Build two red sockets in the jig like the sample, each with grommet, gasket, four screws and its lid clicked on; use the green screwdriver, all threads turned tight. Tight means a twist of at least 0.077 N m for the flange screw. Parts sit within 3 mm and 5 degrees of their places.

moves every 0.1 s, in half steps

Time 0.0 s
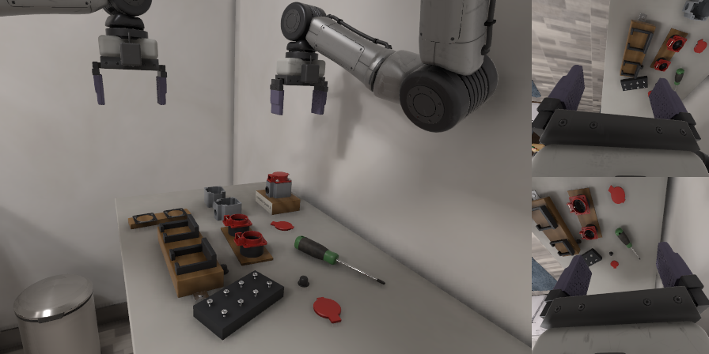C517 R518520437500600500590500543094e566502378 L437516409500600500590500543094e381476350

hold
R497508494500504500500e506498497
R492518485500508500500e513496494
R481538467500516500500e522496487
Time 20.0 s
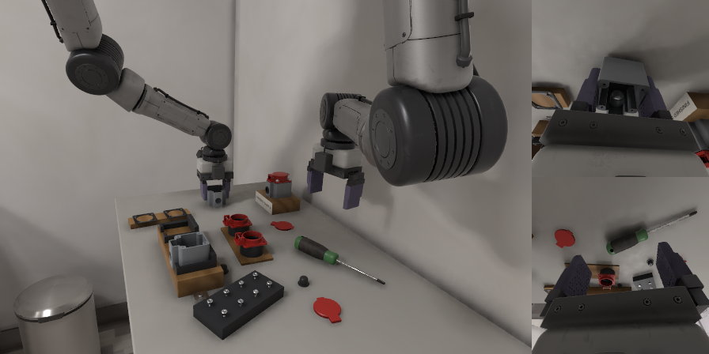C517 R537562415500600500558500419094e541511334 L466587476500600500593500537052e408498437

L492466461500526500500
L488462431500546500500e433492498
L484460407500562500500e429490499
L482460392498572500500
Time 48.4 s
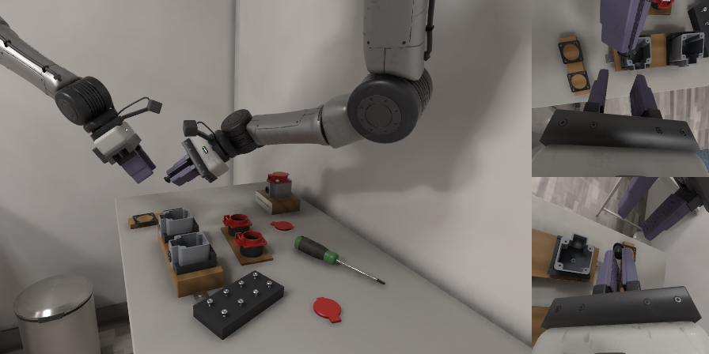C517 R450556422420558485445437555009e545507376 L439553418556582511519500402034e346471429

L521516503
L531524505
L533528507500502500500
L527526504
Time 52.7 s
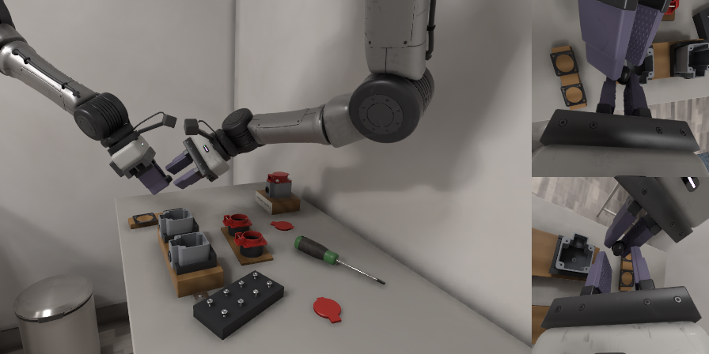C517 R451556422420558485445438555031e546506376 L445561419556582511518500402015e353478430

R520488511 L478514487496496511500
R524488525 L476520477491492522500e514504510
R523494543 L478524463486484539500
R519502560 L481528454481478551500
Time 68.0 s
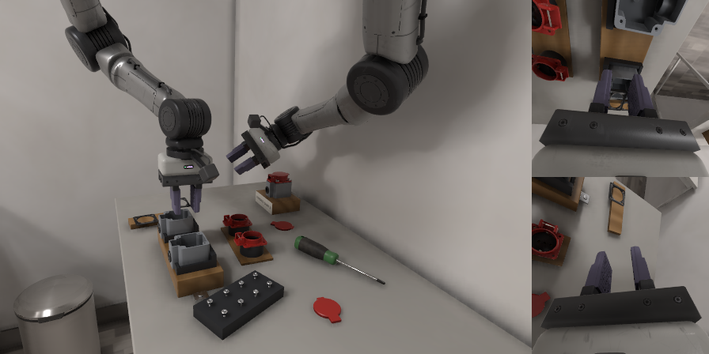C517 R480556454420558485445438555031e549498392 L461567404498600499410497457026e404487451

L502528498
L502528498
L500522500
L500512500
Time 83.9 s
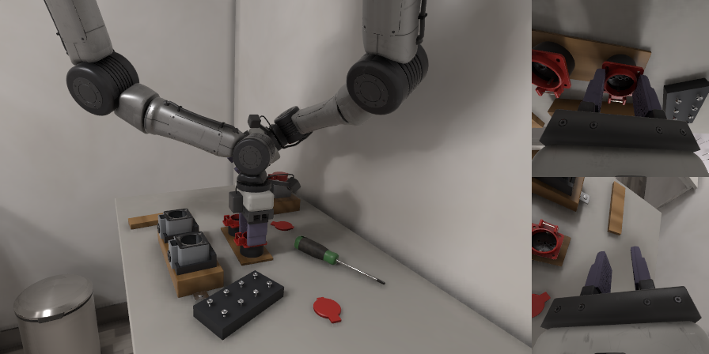C517 R480556454420558485445438555031e548498392 L495583407500600500536500407042e420507420

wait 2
L500494500
L500486500
L500474502
L500464500
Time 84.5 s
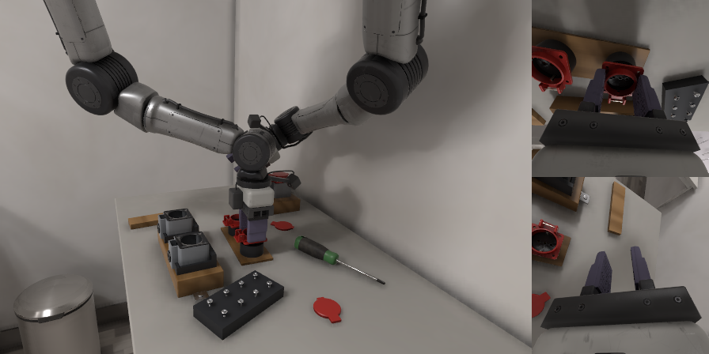C517 R480556454420558485445438555031e548498392 L495581407500600500536500407042e419507420

L493456493
L481454485500498500500
L463458471500496500500e462500506
L447462455500496502500
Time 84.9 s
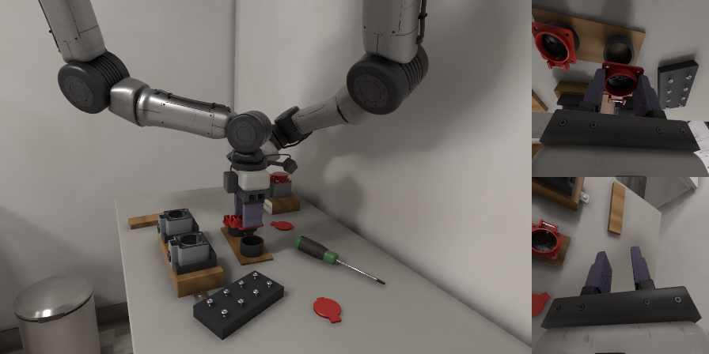C517 R480556454420558485445438555031e548498392 L492571404501600500538500407042e413507422

L428466440500496502500
L419470429500494500500
L421474433500494500500
L430476442500494500500
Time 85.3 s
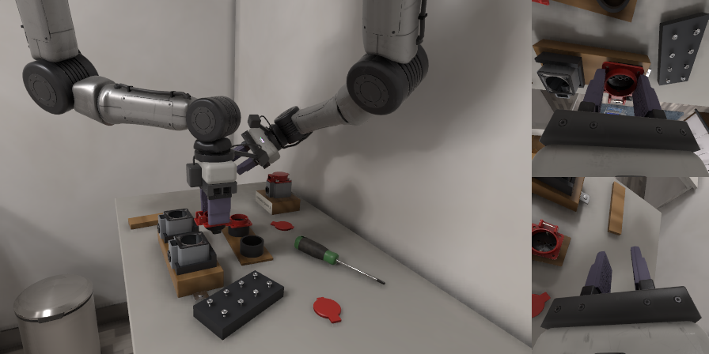C517 R480556454420558485445438555031e549498392 L476564391500600500541500409042e399508417

L451482459
L468490473
L486496488
L495498495498498500500e501500504
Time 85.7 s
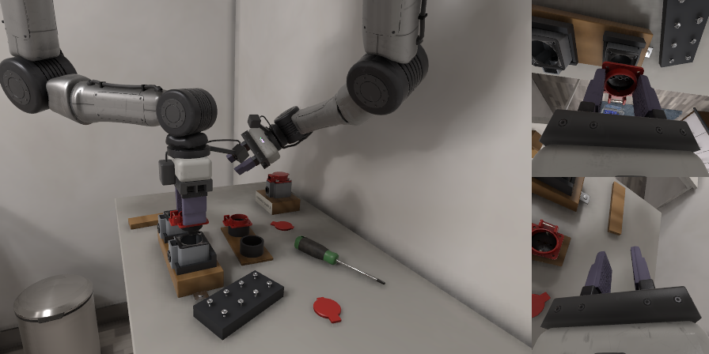C517 R480556454420558485445438555031e548498392 L468561384500600500542500409042e392508414

hold
L500500502500500500500
L500502500
L500508500
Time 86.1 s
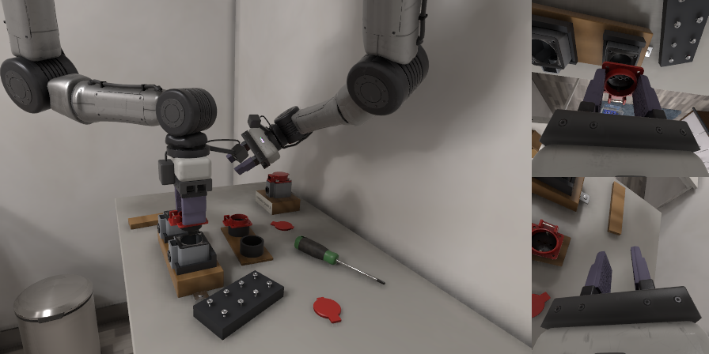C517 R480556454420558485445438555031e549498392 L468561384500600500543500410042e393507415

L502514500
L502520500
L500524500
L500524500
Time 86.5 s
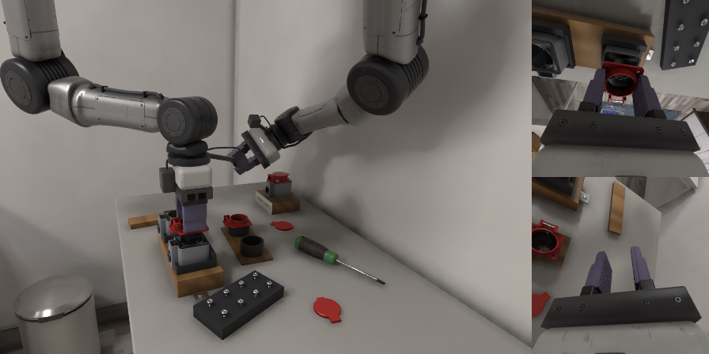C517 R480556454420558485445438555031e549498392 L468565384500600500543500410042e393508414

L500518500
L500512500
L500508500
L500506500
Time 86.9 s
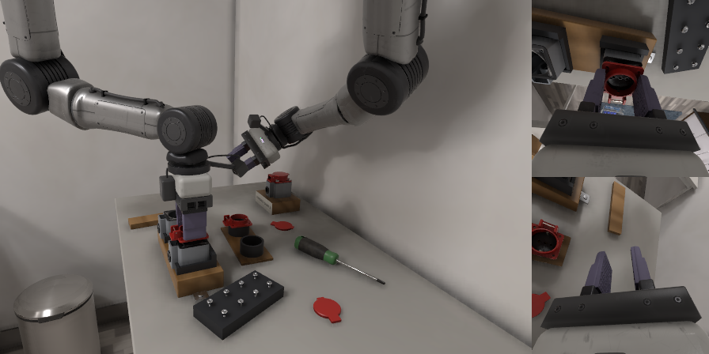C517 R480556454420558485445438555031e549498392 L468568384500600500543500410042e393508414

hold
hold
hold
L498504500
L498510500
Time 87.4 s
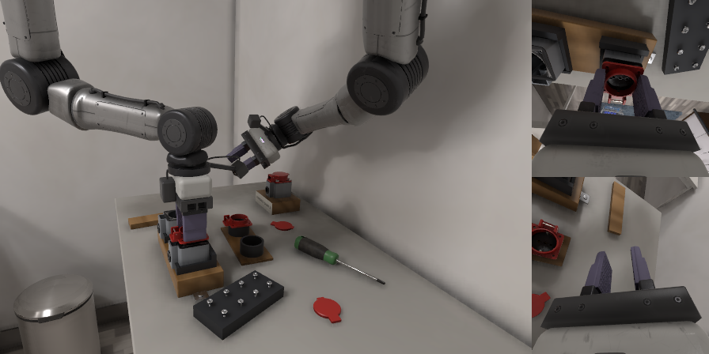C517 R480556454420558485445438555031e549498392 L468569384500600500543500410042e393508413

L498512500
L500508500
hold
hold
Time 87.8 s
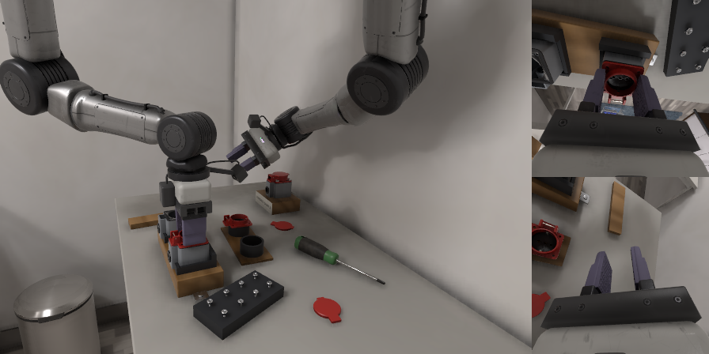C517 R480556454420558485445438555031e549498392 L468571384500600500543500410042e393508413

hold
L500500500500500500515
hold
hold
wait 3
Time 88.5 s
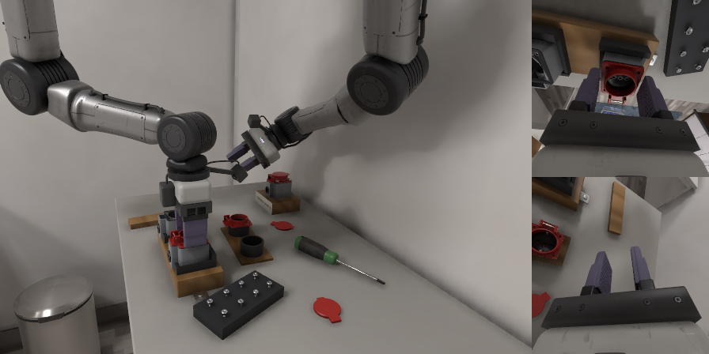C517 R480556454420558485445438555031e549498392 L468571384500600500543500410057e393508413

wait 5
R501502496498500498500
R504504487493502497500
R509506478489504494500
R516510469484508490500e512510472
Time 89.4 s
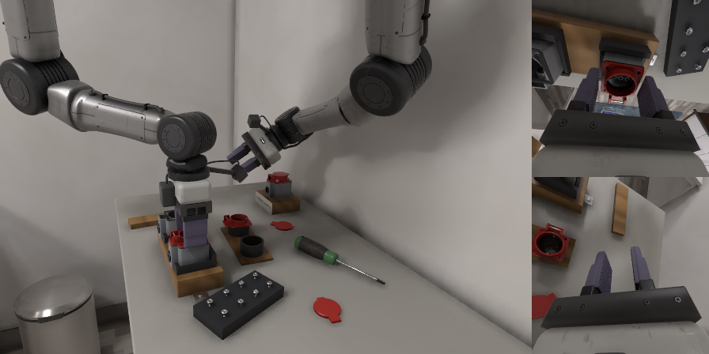C517 R481557452421559484444441559031e550498391 L468571384500600500543500410057e393508413

R518512461480510487500e510516462
R523514452476514485500e515516455
R529514449475516482500e519516451
R536514446472520476500e522516444
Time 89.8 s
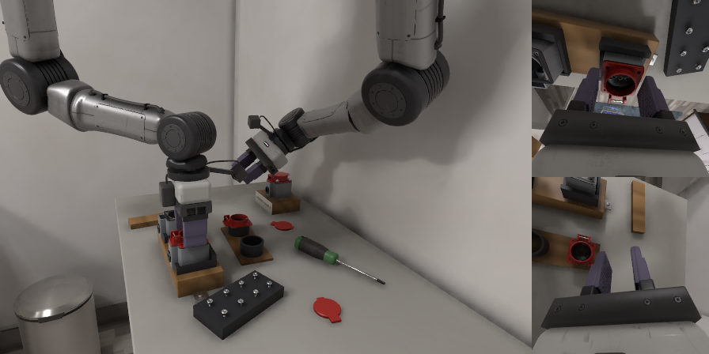C517 R485559444425563481445455570031e553501382 L468571384500600500543500410057e393508413

R539514439470524472500e523514438
R545514437469528470500e526512433 L500500500
R553510437471532466500e526510429
R559508436472538464500e527506427
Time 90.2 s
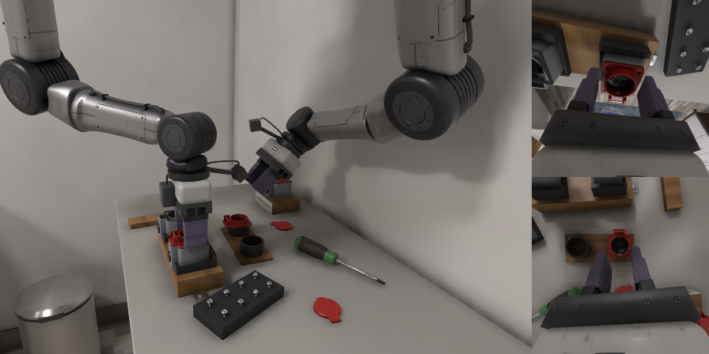C517 R496562430438575480455487588031e559504369 L468571384500600500543500410057e393508413

R561504438474542461500e527502425
R565500438476544459500e527500425
R566494443480548459500e525496425
R569488445484550460500e525492427
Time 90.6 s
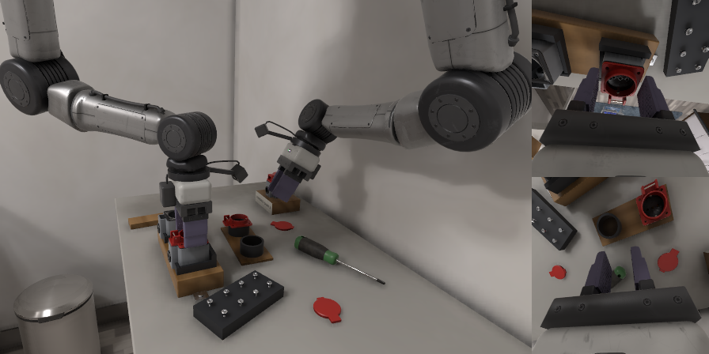C517 R508562419453587483481509598031e564504353 L468571384500600500543500410057e393508413

R569484449488550461500e524488430
R568480453492550463500
R562476458497550464500
R559474463499548466500
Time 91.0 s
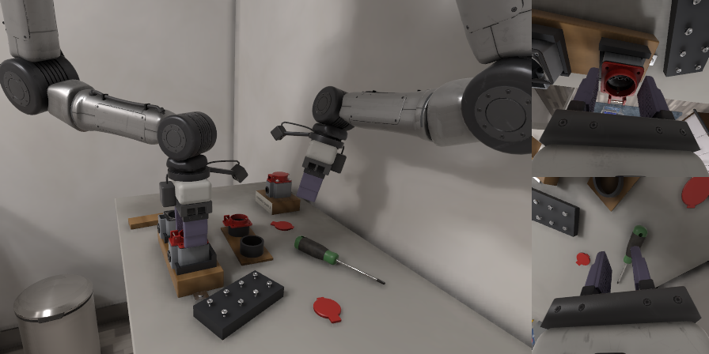C517 R524558407476597491526515595031e570501339 L468571384500600500543500410057e393508413

R554472468501544469500
R546472473502538475500
R539474478505534479500
R532478483504528483500
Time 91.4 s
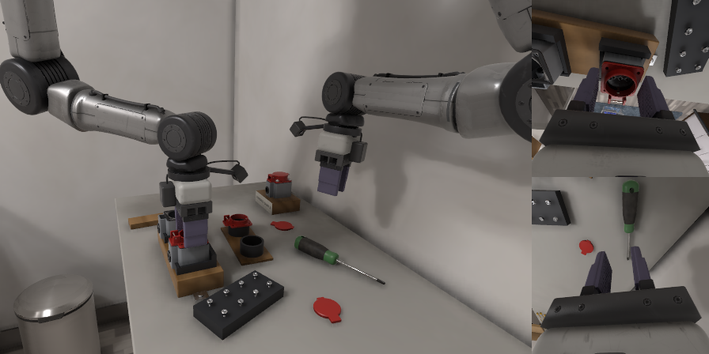C517 R534552401494600498555506584031e573498329 L468571384500600500543500410057e393508413

R522482487504520487500e511488482
R515488492503512491500
R508494497501506496500
hold
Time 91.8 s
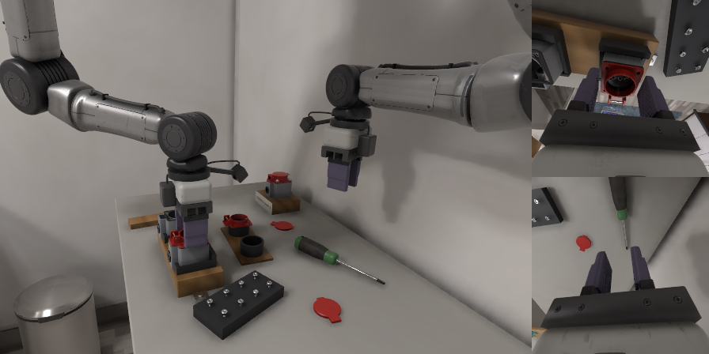C517 R537549399500600500563500577031e574496327 L468571384500600500543500410057e393508413

hold
hold
hold
L500494500
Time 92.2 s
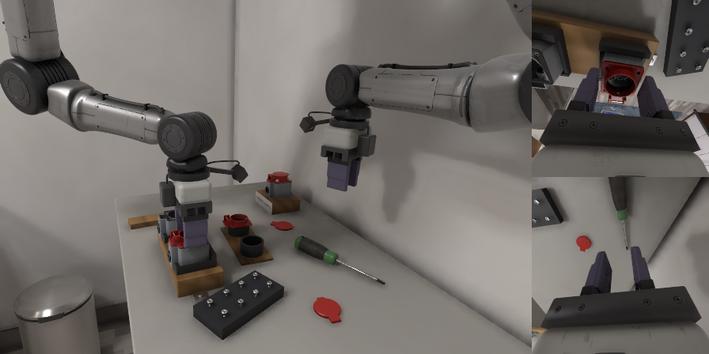C517 R537549399500600500563500577031e574496327 L468571384500600500543500410057e393508413

L500486502
L506478513
L512476526500500500504
L522480551500502500500
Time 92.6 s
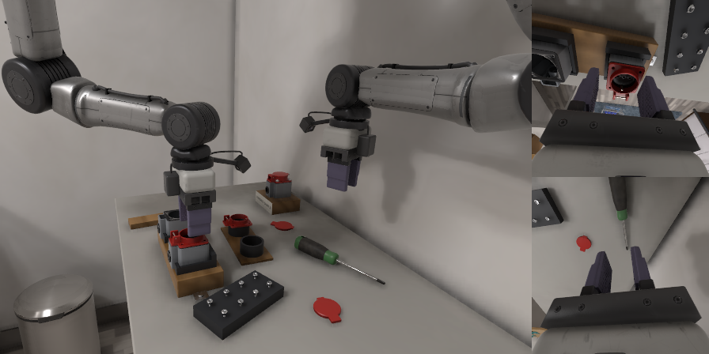C517 R537549399500600500563500577031e574496327 L469567387500600500543500410057e394507415

L529490572500504500500e523488545
L540504591500504500500e530484552
L544518603500504500500e536484549
L544530605500504500500e539486543
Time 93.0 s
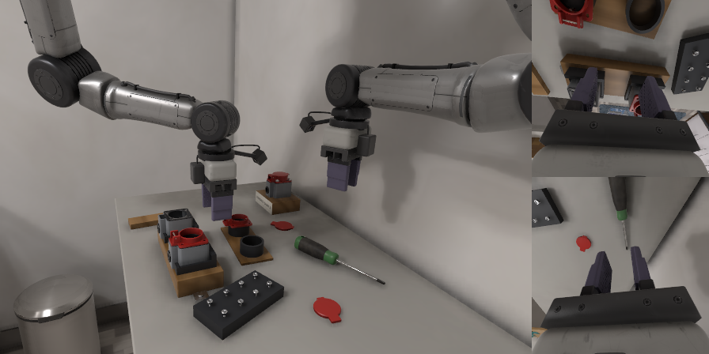C517 R537549399500600500563500577031e574496327 L478568408500600500540500408061e399505425

L542536601500504500500e542486538
L538536593500504500500
L534530580500504500500
L525522557
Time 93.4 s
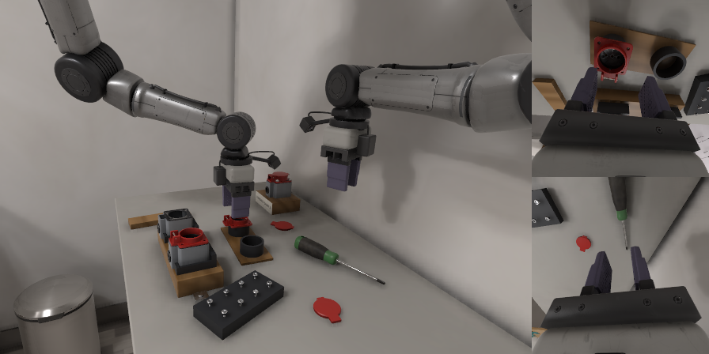C517 R537549399500600500563500577031e574496327 L486575426500600500537500407061e408502431

L516514536502502500500
L507508517
hold
hold
hold
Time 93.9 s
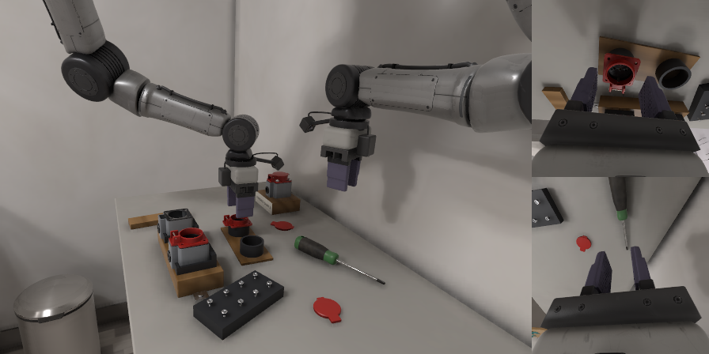C517 R537549399500600500563500577031e574496327 L487577429500600500537501407061e411501432

hold
L498512498
L498524498
L500528498
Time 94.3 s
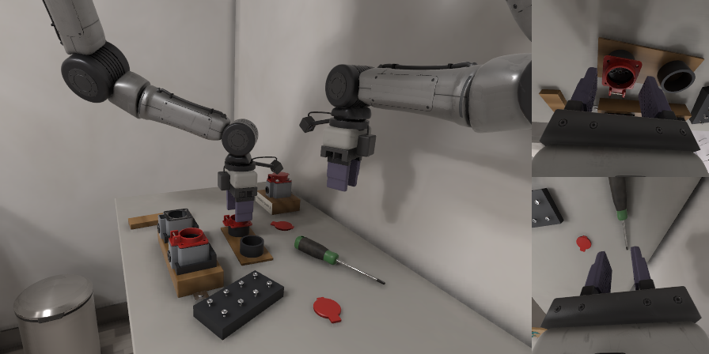C517 R537549399500600500563500577031e574496327 L487580429500600500537501407061e411502432

L500526500
L500516500
hold
L500500500
L500500500500500500475
hold
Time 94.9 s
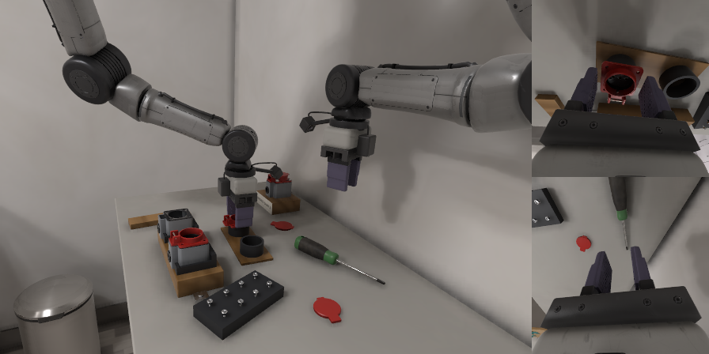C517 R537549399500600500563500577031e574496327 L487582429500600501537501407061e412503430

hold
hold
hold
hold
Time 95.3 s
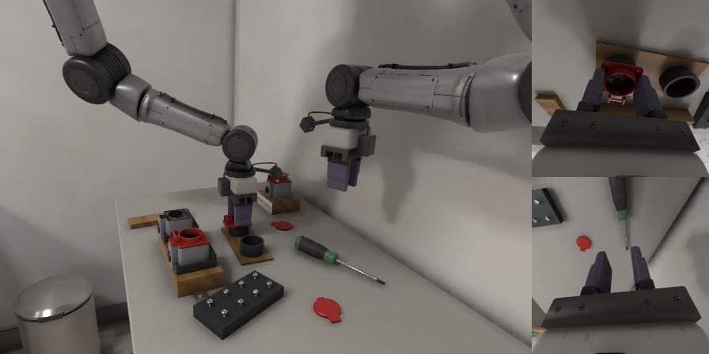C517 R537549399500600500563500577031e574496327 L487582429500600501537501407042e412503430

hold
hold
hold
L500500500500500500493
L500500500500500500504
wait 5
L500494500
L500486500
L500474502
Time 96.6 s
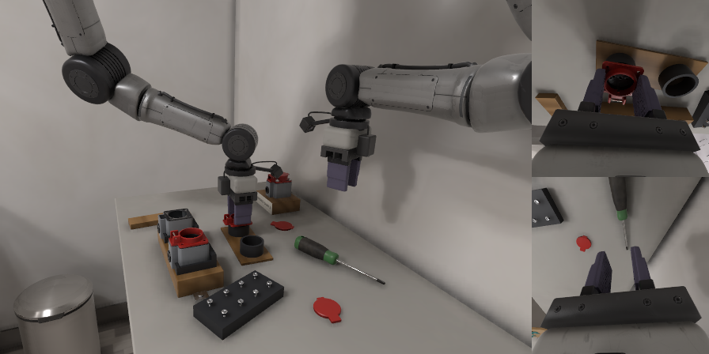C517 R537549399500600500563500577031e574496327 L487581429500600501537501407042e412502431

L498464500
L491456495
L480454489
L458458478500498500500e451490509
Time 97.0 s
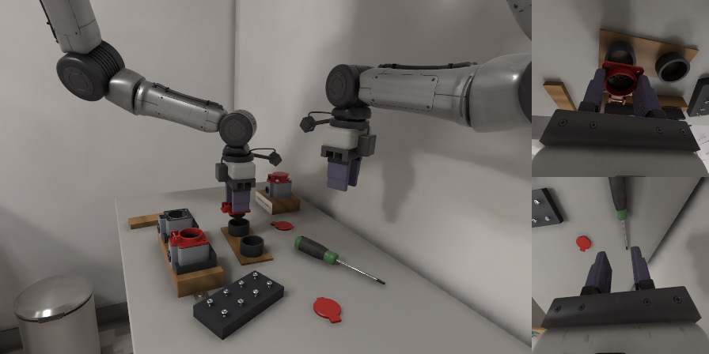C517 R537549399500600500563500577031e574496327 L485573428500600501537501407042e407501433

L438462465498496500500e434492504
L418466452498494500500e418492492
L407468445500494500500e409490484
L409472447500494500500e412488481
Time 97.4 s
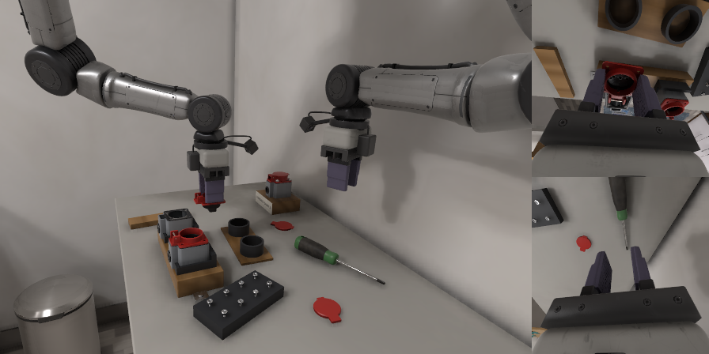C517 R537549399500600500563500577031e574496327 L469565419500600501540500408042e391499432

L420478453500494500500e424488481
L442484466
L462490479500498502500
L482496491
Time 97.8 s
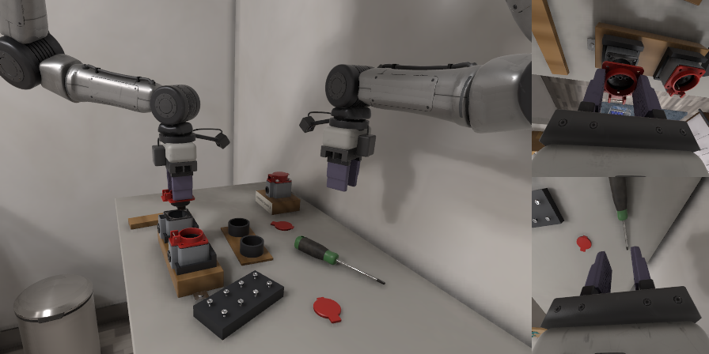C517 R537549399500600500563500577031e574496327 L456561412500600501543501410042e378497429

L495498497
hold
L502500500
hold
L500508500
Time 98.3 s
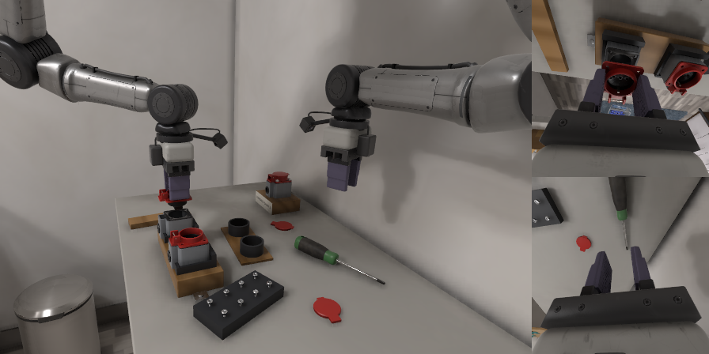C517 R537549399500600500563500577031e574496327 L456561411500600501543501410042e378497428

L500516500
L500522498
L500524500
L500522500
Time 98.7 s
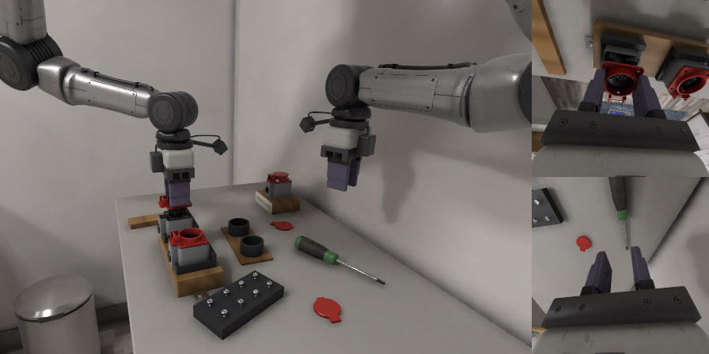C517 R537549399500600500563500577031e574496327 L456565411500600501543501410042e379498427

L500518500
L500514500
L500510500
hold
